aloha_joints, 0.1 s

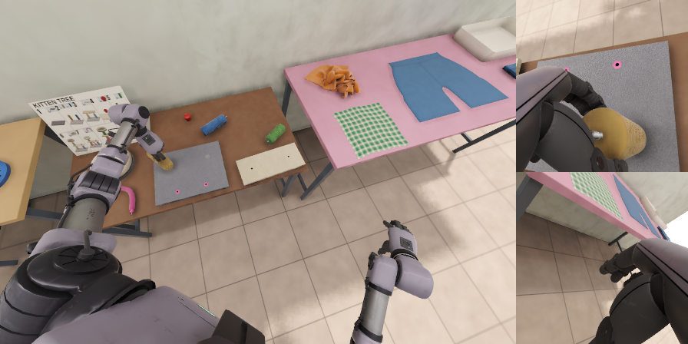R joints -8 20 112 5 -58 5, 469 -390 860, 16 -19 -97, 99 4 15, 96, tips 15 -12 123, 26 105 124, 5 106 125, -16 106 122, -40 102 103. L joints 16 52 61 62 -100 -124, 343 663 842, 2 33 -94, 23 92 33, 54, tips 18 -13 124, 24 -82 125, 5 -81 125, -12 -43 56, -28 -40 51. Torso joints 482. Base. Head 28 67. Camera 212 28 1571, 35 19 -92, 47 -88 0
[0.273, 0.910, 1.062, 1.087, -1.743, -2.169, 0.56, 0.018, -0.013, 0.124, 0.024, -0.082, 0.125, 0.005, -0.081, 0.125, -0.012, -0.043, 0.056, -0.028, -0.040, 0.051, -0.139, 0.350, 1.954, 0.088, -1.013, 0.089, 1.00, 0.015, -0.012, 0.123, 0.026, 0.105, 0.124, 0.005, 0.106, 0.125, -0.016, 0.106, 0.122, -0.040, 0.102, 0.103, 0.482, 0.000, 0.000, 0.000, 0.490, 1.163]

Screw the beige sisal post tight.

[0.264, 0.905, 1.085, 1.057, -1.759, -2.218, 0.40, 0.018, -0.053, 0.113, 0.022, -0.059, 0.122, 0.005, -0.060, 0.119, -0.012, -0.043, 0.056, -0.028, -0.040, 0.051, -0.140, 0.351, 1.954, 0.089, -1.012, 0.089, 1.00, 0.015, -0.012, 0.123, 0.026, 0.105, 0.124, 0.005, 0.106, 0.125, -0.016, 0.106, 0.122, -0.040, 0.102, 0.103, 0.482, 0.000, 0.000, 0.000, 0.490, 1.163]
